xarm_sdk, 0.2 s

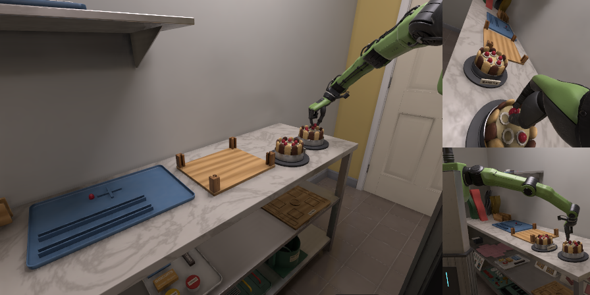R 127 -710 950, 0 0 -100, 100 6 0, 4, tips 15 34 125, 15 62 125, 7 44 66, -10 42 59. Base. Camera 600 476 1323, 3 -92 -39, -100 -2 -3
arm.set_servo_cartesian([126.6, -710.4, 950.2, 179.7, 0.0, 93.3])
arm.set_gripper_position(33)
arm.move_thumb(15.1, 34.3, 124.6)
arm.move_index(15.3, 62.0, 125.5)
arm.move_middle(6.7, 43.9, 66.4)
arm.move_ring(-10.0, 41.6, 59.4)
base.move(0.0, 0.0, 0.0)

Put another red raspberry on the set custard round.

arm.set_servo_cartesian([126.6, -710.7, 941.9, 179.7, 0.1, 93.3])
arm.set_gripper_position(0)
arm.move_thumb(15.3, 42.4, 122.0)
arm.move_index(16.3, 55.0, 123.6)
arm.move_middle(6.6, 43.9, 66.2)
arm.move_ring(-10.0, 41.6, 59.3)
